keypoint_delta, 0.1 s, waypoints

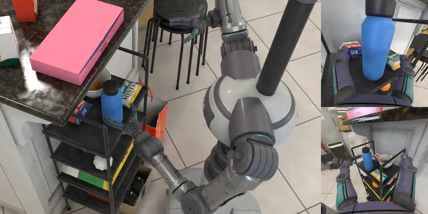R 113 883 995, -90 7 -44, -44 -1 90, 83, tips 0 -50 96, 8 49 97, -8 49 97. L -72 1046 775, -60 1 80, 80 0 60, 83, tips 0 51 95, 8 -49 97, -8 -49 97. Camera 1812, 5 79 61, 100 -6 0

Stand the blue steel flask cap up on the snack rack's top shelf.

R500500500 L528464463499533495506532501t500499500i500501500m500500500
